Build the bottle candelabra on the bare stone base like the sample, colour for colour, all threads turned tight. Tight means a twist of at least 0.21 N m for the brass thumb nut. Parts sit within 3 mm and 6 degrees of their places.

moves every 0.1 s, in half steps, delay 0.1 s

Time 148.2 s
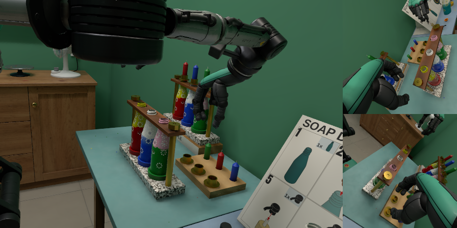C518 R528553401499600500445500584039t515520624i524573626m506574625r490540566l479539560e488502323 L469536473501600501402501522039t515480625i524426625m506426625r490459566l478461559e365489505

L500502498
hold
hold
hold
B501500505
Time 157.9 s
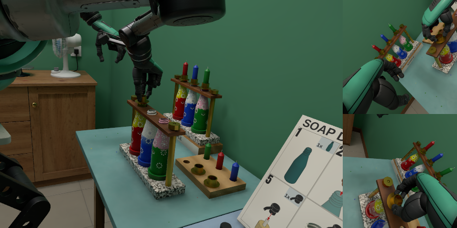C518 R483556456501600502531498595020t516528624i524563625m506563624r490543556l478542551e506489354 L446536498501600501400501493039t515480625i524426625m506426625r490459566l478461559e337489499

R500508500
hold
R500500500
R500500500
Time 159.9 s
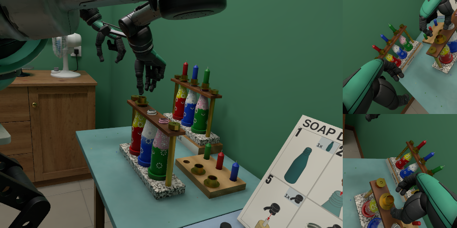C518 R487548453503600502542498591038t515520625i524573625m507573625r490541562l478539556e506487350 L446536498501600501400501493039t515480625i524426625m506426625r490459566l478461559e337489499

R561504471497538497500r500500502e499496486
R559508471497540497500r500500502l501500502
R555508474497538495500l500500502
R553510474495538497500
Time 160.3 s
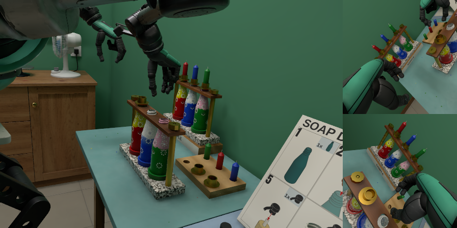C518 R500549447505600499565498576038t515520625i524574625m507573625r490540565l479539558e506487347 L446536498501600501400501493039t515480625i524426625m506426625r490459566l478461559e337489499

R553510474495538497500l500500502
R551512475495540497500
R550516477495540497500e500498510
R548518478495538497500e499496515
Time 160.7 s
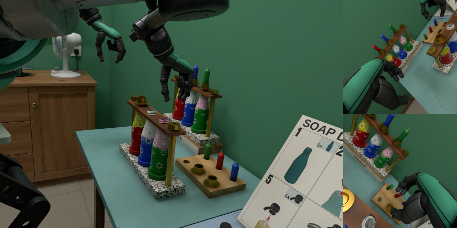C518 R511552441505600494584499555038t515520625i524574625m507573625r490540566l478539560e506488348 L446536498501600501400501493039t515480625i524426625m506426625r490459566l478461559e337489499

R546522478495538497500
R544528479495538497500
R541534482496538499500
R539538482496538499500
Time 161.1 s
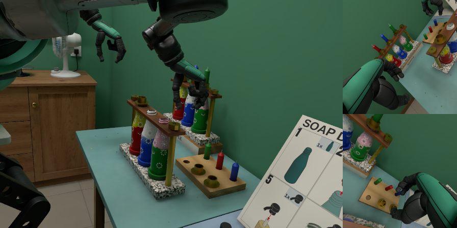C518 R520557437504599489595499530038t515520625i524574625m507573625r490540566l478539560e506489352 L446536498501600501400501493039t515480625i524426625m506426625r490459566l478461559e337489499

R535544485496538499500
R532548486496538499500
R526552487496538499500
R522556490496538499500e497520540
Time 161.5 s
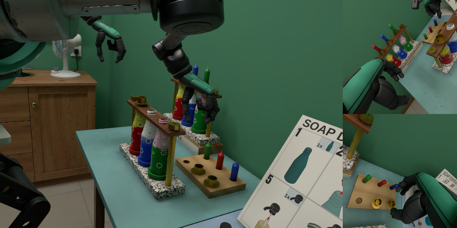C518 R527567433501599486600500502039t515520625i524574625m507573625r490540566l478539560e507494358 L446536498501600501400501493039t515480625i524426625m506426625r490459566l478461559e337489499

R519560493496538499500
R515562494496538501500
R511566495496538501500
R510564498496534501500
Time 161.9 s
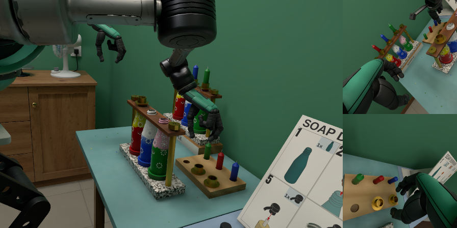C518 R531580432496598483597500475039t515520625i524574625m507573625r490540566l478539560e506501368 L446536498501600501400501493039t515480625i524426625m506426625r490459566l478461559e337489499

R506554499498526500500
R502538500498520500500
R500520500
R500506500
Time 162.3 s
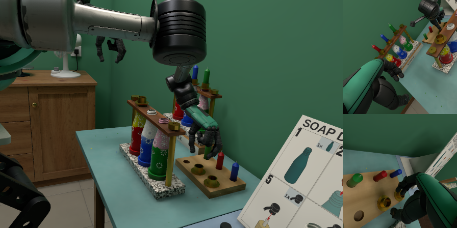C518 R531590431492598482590500457039t515520625i524574625m507573625r490540566l479539560e504507373 L446536498501600501400501493039t515480625i524426625m506426625r490459566l478461559e337489499

hold
hold
R500514498e498502509
R500530498500502500500
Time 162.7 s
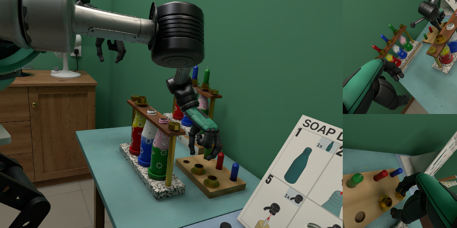C518 R531590431492598482590500457039t515520625i524574625m507573625r490540566l479539560e504507373 L446536498501600501400501493039t515480625i524426625m506426625r490459566l478461559e337489499

R498540499
R498540500
R500532500
R502522500
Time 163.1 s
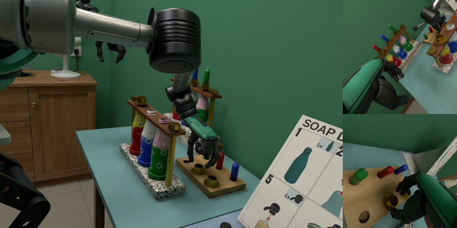C518 R531598431491598482590500457039t515520625i524574625m507573625r490540566l479539560e503510375 L446536498501600501400501493039t515480625i524426625m506426625r490459566l478461559e337489499

R500512498
hold
hold
hold
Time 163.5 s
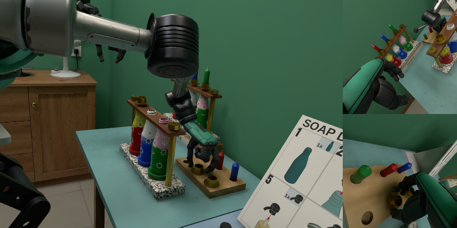C518 R531601431492598482590500457039t515520625i524574625m507573625r490540566l479539560e502512376 L446536498501600501400501493039t515480625i524426625m506426625r490459566l478461559e337489499

Rt500503500i500498500m500497500
Rt500509500i500492500m500492500
Rt500512500i500489500m500488500
Rt500502500i500499500m500499500
Rt500506498i499498499m499497499r500500499l500500499
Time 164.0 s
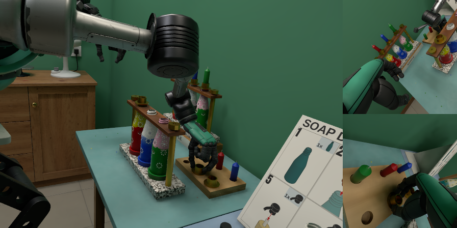C518 R531601431492598482590500457023t515527625i524566625m507566626r490540566l479539560e502512376 L446536498501600501400501493039t515480625i524426625m506426625r490459566l478461559e337489499

Rt501512497i499497499m499496498r500500497l501500497
R500498500t501515496i499493499m499492498
R500486500r500500497l501501497
R500470500500498500500i499493498m500492497r500500497l501501497
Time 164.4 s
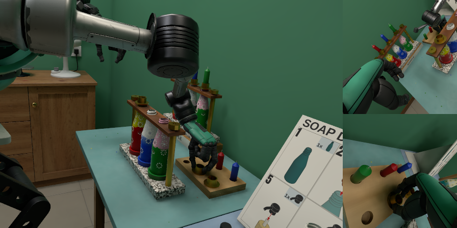C518 R531600431492598482590500457021t516530624i524566625m506565625r490540563l479539557e503511376 L446536498501600501400501493039t515480625i524426625m506426625r490459566l478461559e337489499

R500450500500494500500i499493498
R498432500500486500500m500493497r500500497l500500498e511456477
R494414501500476500500e513444468
R490406500500470500500t500513496r500501497l500500498e512444458
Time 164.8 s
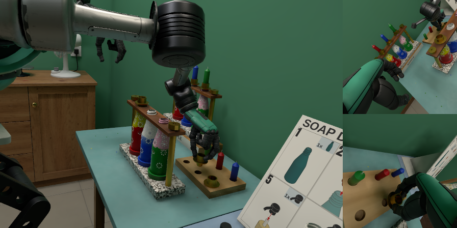C518 R531587431494598482594500466021t516530624i523566625m506565625r490540560l479540554e505503371 L446536498501600501400501493039t515480625i524426625m506426625r490459566l478461559e337489499

R484408500498466500500e509448454
R480410503498466500500e505450462
R474418504498466500500r500501498l500501498
R468422506500466500500
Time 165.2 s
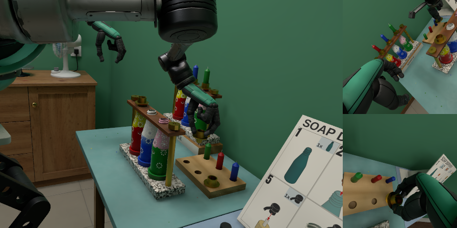C518 R528570432498598480599499487021t515530624i523566625m506565625r490541558l479540553e506495364 L446536498501600501400501493039t515480625i524426625m506426625r490459566l478461559e337489499

R463430507500468500500
R457438509500468500500r499501499l500501499
R449450509498470500500
R441456511498470500500e496474491
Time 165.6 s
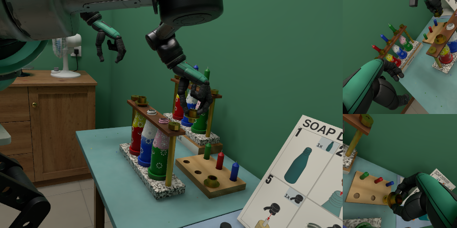C518 R518555434504598481599499513021t515530624i523566625m506565625r490542556l478542551e506488357 L446536498501600501400501493039t515480625i524426625m506426625r490459566l478461559e337489499

R429462513500468500500e495474495
R419462516500466500500e494476501
R417472514500470500500e494482510
R425478514500474500500
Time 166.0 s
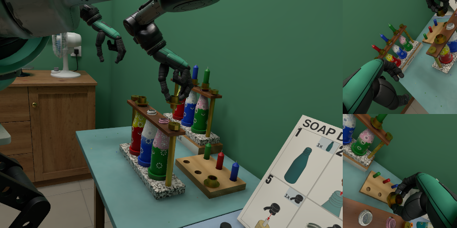C518 R505548436508598482594498533021t515530624i523566625m506565625r490542556l478542550e505484357 L446536498501600501400501493039t515480625i524426625m506426625r490459566l478461559e337489499

R445498511499480502500
R467512506499486502500
R486516501
R496506501
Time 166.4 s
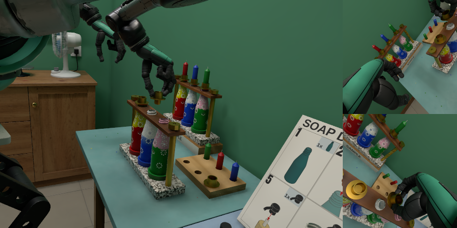C518 R495549438510598482589499545021t515530624i523566625m506565625r490542556l478542550e504483360 L446536498501600501400501493039t515480625i524426625m506426625r490459566l478461559e337489499

hold
R500498500500498500500
hold
hold
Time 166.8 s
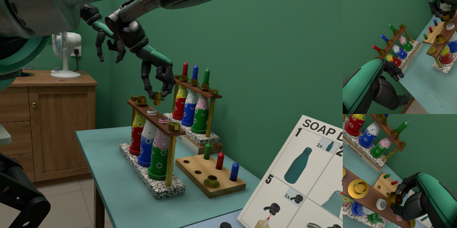C518 R494549439510598482589499546021t515530624i523566625m506565625r490542556l478542550e504483360 L446536498501600501400501493039t515480625i524426625m506426625r490459566l478461559e337489499

R500500500
R498502499502500500500
R494506499504500499500
R491508498506500499500
R491506498506500499500
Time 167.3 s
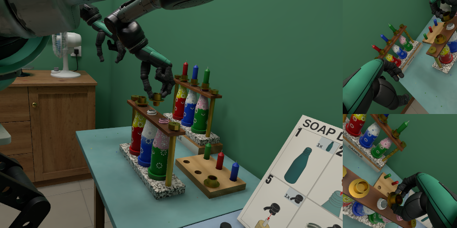C518 R494549439510598484589498546021t515530624i523566625m506565625r490542556l478542550e504483360 L446536498501600501400501493039t515480625i524426625m506426625r490459566l478461559e337489499

R491506498506500499500
R492506500506500499500
R492508500506500499500
R493508498
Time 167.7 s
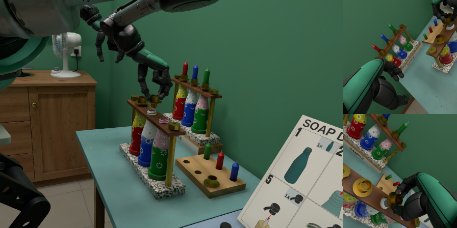C518 R492551439512599488589495546021t515530624i523566625m506565625r490542556l478542550e505484359 L446536498501600501400501493039t515480625i524426625m506426625r490459566l478461559e337489499

R496508499502500500500
R498510499
R500510500
R500510500
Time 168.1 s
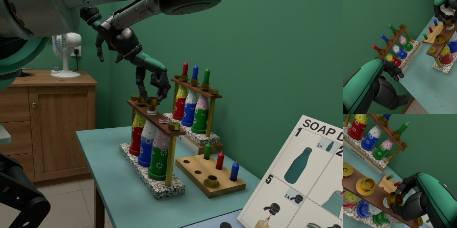C518 R491553438512599490589494546021t515530624i523566625m506565625r490542556l478542550e505485360 L446536498501600501400501493039t515480625i524426625m506426625r490459566l478461559e337489499

R500510500
R500512500t499513496i499493498m500494498r500501500
R500512500
R500510500
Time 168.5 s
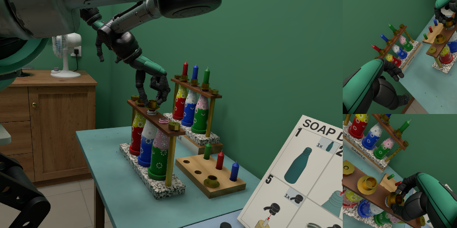C518 R491555438512599490589494546021t515530624i523565625m506565625r490543556l478542550e505486360 L446536498501600501400501493039t515480625i524426625m506426625r490459566l478461559e337489499

R500510500
R500510500e499500504
Re499494502
R500498500
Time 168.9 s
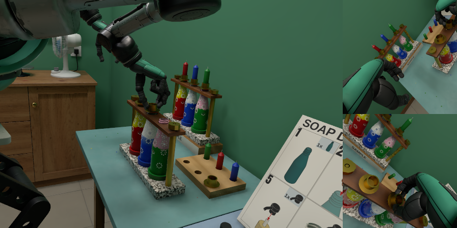C518 R491558439512599490589494546021t513530624i523565625m506565625r490543556l478542550e505487361 L446536498501600501400501493039t515480625i524426625m506426625r490459566l478461559e337489499

Rt502513497e501504498
R500500500
hold
hold
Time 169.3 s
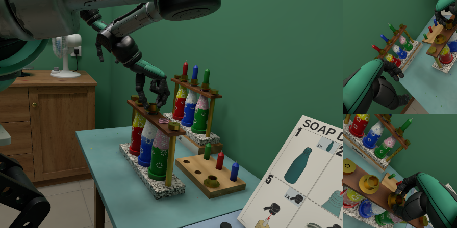C518 R491557439512599490589494546021t514529624i523565625m506565625r490543556l478542550e505487361 L446536498501600501400501493039t515480625i524426625m506426625r490459566l478461559e337490499

hold
R500500498t502511497i499495499m500495498
R500498498t501504499i500498499m500498499
Rt500499500i500501500m500501500
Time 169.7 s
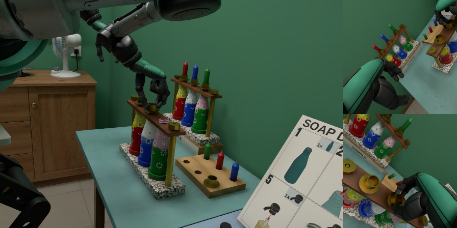C518 R491557438512599490589494546021t514529624i523565625m506565625r490543556l478542550e505487361 L446536498501600501400501493039t515480625i524426625m506426625r490459566l478461559e337489499

R500496500i500501500m500501500
Rt499498500i500502500m500502500
R500492500t500498500i500502500m500502500
R502476500t500494500i500505500m500505500r500499501l500500501
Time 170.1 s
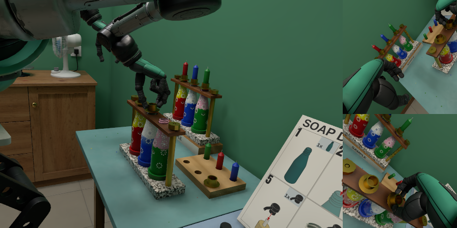C518 R491557438512599490589494546026t514527624i524568625m506568625r490543556l478542550e505487360 L446536498501600501400501493039t515480625i524426625m506426625r490459566l478461559e337489499

R504462499500504500500t501493500i500506500m500506500r500498503l500499503
R518460491502514500500t501495500i500504500r500497505l501497504
R537468483502522501500r500499506l500499504
R555482474503530503500r500499504l500499502
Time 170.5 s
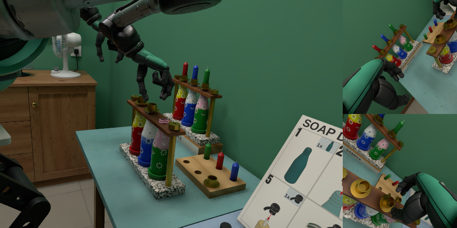C518 R494550437511599490591494540037t515521624i524573625m506573625r490541560l478540554e505485359 L446536498501600501400501493039t515480625i524426625m506426625r490459566l478461559e337489499

R566498467503536503500l500500502
R570508466502538501500r500500502e503506472
R568510467502540501500r500500502l501500502
R567510469504540501500r500500502
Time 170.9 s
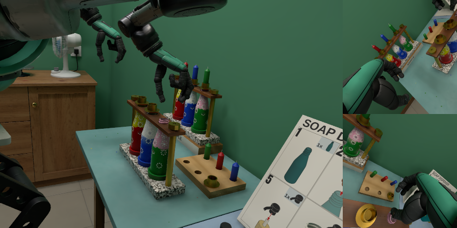C518 R507550431506599490599495516038t515521624i524573625m506574625r490540563l478539556e506486352 L446536498501600501400501493039t515480625i524426625m506426625r490459566l478461559e337489499

R563514470504540501500r500500502l501500502
R561516471504538501500
R559522471504538501500l500500502
R557528472504540501500e501512498
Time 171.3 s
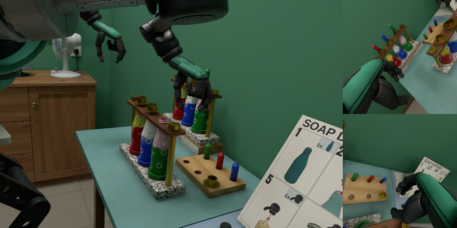C518 R522553424502600492599497484038t515521624i524573625m506574625r490540566l479539559e507490348 L446536498501600501400501493039t515480625i524426625m506426625r490459566l478461559e337489499

R551534475504540499500e501510506
R546540478504538499500
R542548479504538499500
R537556483504540499500
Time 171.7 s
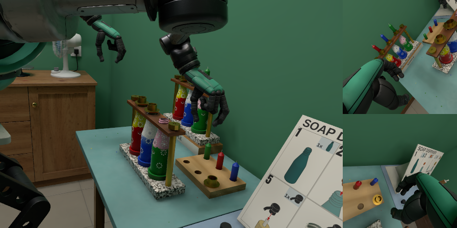C518 R532562419500600495590498456038t515521624i524573625m506574625r490540566l478539559e507493349 L446536498501600501400501493039t515480625i524426625m506426625r490459566l478461559e337489499

R531562484504540499500
R524566488504538499500
R518570489504538499500
R513574493503538497500e498530535
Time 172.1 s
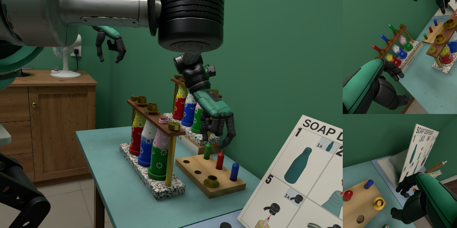C518 R537576416499600498574499433038t515520624i524573625m506574625r490540566l478539559e508500354 L446536498501600501400501493039t515480625i524426625m506426625r490459566l478461559e337489499

R509574496503534497500
R506562499503528497500
R502546500504520499500
R500524500502510500500
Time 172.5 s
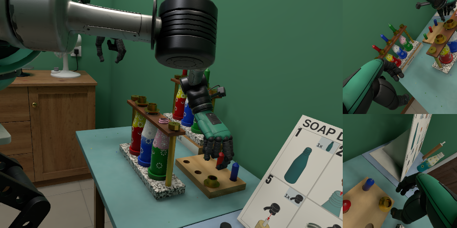C518 R539588415500600500559500419038t515520624i524573625m506574625r490540566l478539559e507505360 L446536498501600501400501493039t515480625i524426625m506426625r490459566l478461559e337489499

hold
hold
hold
R502514500
R504530499
